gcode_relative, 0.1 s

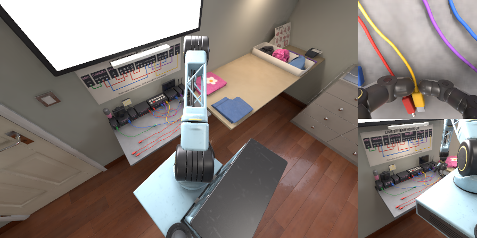R 509 -521 4, 1 -1 -100, 89 -45 1, 5, tips 0 -16 157, 30 119 162, 0 12 157, -30 119 162. Base. Camera -9 150 994, 41 -42 -81, -72 -69 0

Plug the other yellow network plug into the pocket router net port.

G91 G1 X0.0 Y0.0 Z0.0 A0.0 B0.0 C0.0 S0.0
M100 (thumb) 0.0 1.2 0.1
M100 (index) 0.0 -2.8 1.9
M100 (ring) 0.0 -2.1 1.5
